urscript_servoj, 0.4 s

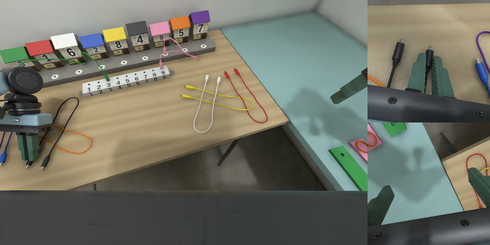R joints 115 78 -62 120 96 -104 38, 428 -392 185, 8 1 -100, -7 100 1, 110. L joints 131 61 -127 92 113 -106 23, 349 438 15, -77 5 -63, 6 100 0, 10. Torso joints 302. Base. Head 0 60. Camera 212 -1 445, 50 0 -87, 0 -100 0
servoj([2.0007, 1.3540, -1.0770, 2.0954, 1.6692, -1.8164, 0.6697]) # right
rq_move(0) # right
servoj([2.2941, 1.0648, -2.2245, 1.6106, 1.9798, -1.8509, 0.4003]) # left
rq_move(232) # left
set_torso([0.302])
set_base([0.000, 0.000, 0.0000])
set_head([0.0011, 1.0516])

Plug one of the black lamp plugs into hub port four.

servoj([2.0011, 1.3550, -1.0765, 2.0966, 1.6700, -1.8165, 0.6699]) # right
servoj([2.3251, 1.0843, -2.2141, 1.6343, 1.9826, -1.8838, 0.4181]) # left
rq_move(255) # left
set_base([0.000, 0.000, 0.0003])
set_head([-0.0017, 1.0507])
